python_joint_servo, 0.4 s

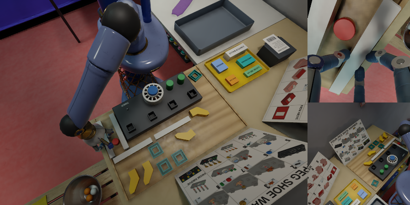R joints 14 53 -44 93 46 53 15, 432 -349 34, 1 0 -100, 0 -100 0, 27, tips 0 -24 147, 17 11 145, -17 11 145. Torso joints 520. Base. Camera 670 -166 726, -37 14 -92, 48 87 -6
arm.servo_j([0.237, 0.931, -0.774, 1.620, 0.795, 0.921, 0.256])
arm.gripper.move(0.027)
arm.move_thumb(0.000, -0.024, 0.147)
arm.move_index(0.017, 0.011, 0.145)
arm.move_middle(-0.017, 0.011, 0.145)
torso.move(0.520)
base.move(0.000, 0.000, 0.000)

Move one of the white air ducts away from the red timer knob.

arm.servo_j([0.174, 0.871, -0.836, 1.643, 0.768, 0.974, 0.284])
arm.gripper.move(0.012)
arm.move_thumb(0.000, -0.015, 0.143)
arm.move_index(0.015, 0.005, 0.143)
arm.move_middle(-0.015, 0.003, 0.143)
